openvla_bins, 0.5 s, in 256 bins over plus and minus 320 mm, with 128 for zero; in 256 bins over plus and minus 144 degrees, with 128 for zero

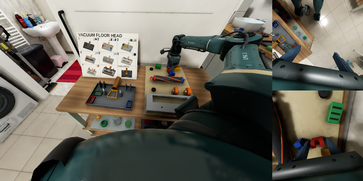R 261 -168 711, 0 66 75, -9 -75 66, 55. L -357 30 158, 0 66 75, -82 42 -37, 110. Base. Head -34 49. Camera 1301, 0 -66 -75

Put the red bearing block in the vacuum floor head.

128 127 127 128 128 128 70 128 128 128 128 128 128 255 128 128 128 128 128
